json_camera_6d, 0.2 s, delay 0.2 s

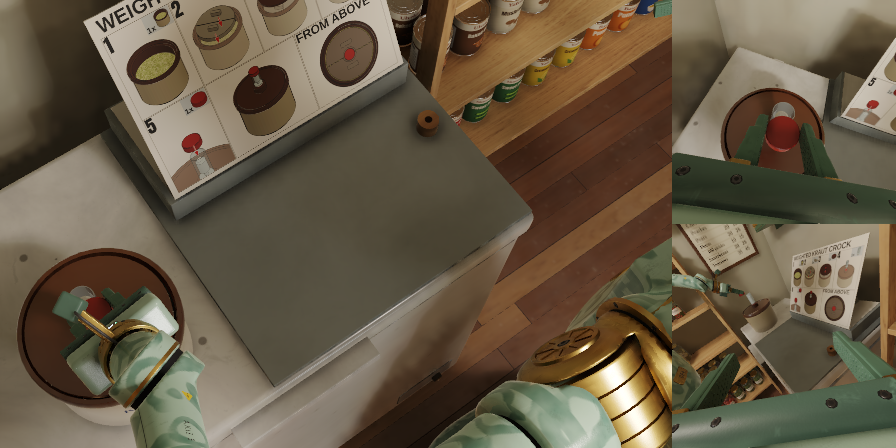R 435 -233 1162, -97 21 12, -10 -81 58, 110. L -276 101 1045, -51 -23 83, 74 -61 28, 38. Base. Camera 2133, 2 -41 -91
{"right": {"position": [0.435, -0.233, 1.162], "rotation": [-0.214, -0.548, -0.809, -0.103, -0.811, 0.576], "gripper": 0.110}, "left": {"position": [-0.276, 0.101, 1.045], "rotation": [-0.446, -0.756, -0.479, 0.737, -0.614, 0.282], "gripper": 0.038}, "base": [0.000, 0.000, 0.000]}

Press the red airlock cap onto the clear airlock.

{"right": {"position": [0.435, -0.234, 1.163], "rotation": [-0.214, -0.548, -0.809, -0.103, -0.811, 0.576], "gripper": 0.110}, "left": {"position": [-0.299, 0.081, 1.063], "rotation": [-0.446, -0.756, -0.480, 0.737, -0.614, 0.283], "gripper": 0.028}, "base": [0.000, 0.000, 0.000]}
